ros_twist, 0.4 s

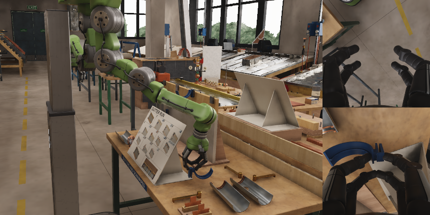R 392 -427 93, -8 23 -97, -95 27 14, 20, tips 18 -16 145, 18 19 146, -18 5 141, -18 -4 140. L 31 588 346, -1 0 -100, -82 57 0, 66, tips 19 41 146, 18 -41 146, -18 -40 147, -18 41 147. Base. Camera -229 -1560 647, 37 90 -22, 93 -38 2

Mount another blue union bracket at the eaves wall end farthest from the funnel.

right_twist: {linear: {x: 0.153, y: 0.016, z: 0.144}, angular: {x: -0.20, y: 0.18, z: -1.16}}
right_gripper: {position: 0.005}
right_thumb: {thumb_x: 0.000, thumb_y: 0.000, thumb_z: 0.000}
right_index: {index_x: 0.000, index_y: 0.000, index_z: 0.000}
right_middle: {middle_x: 0.000, middle_y: 0.000, middle_z: 0.000}
right_ring: {ring_x: 0.000, ring_y: 0.000, ring_z: 0.000}
left_twist: {linear: {x: 0.000, y: 0.000, z: 0.000}, angular: {x: 0.00, y: 0.00, z: 0.00}}
left_gripper: {position: 0.065}
left_thumb: {thumb_x: 0.000, thumb_y: 0.000, thumb_z: 0.000}
left_index: {index_x: 0.000, index_y: 0.000, index_z: 0.000}
left_middle: {middle_x: 0.000, middle_y: 0.000, middle_z: 0.000}
left_ring: {ring_x: 0.000, ring_y: 0.000, ring_z: 0.000}
cmd_vel: {linear: {x: 0.000, y: 0.000}, angular: {z: 0.000}}
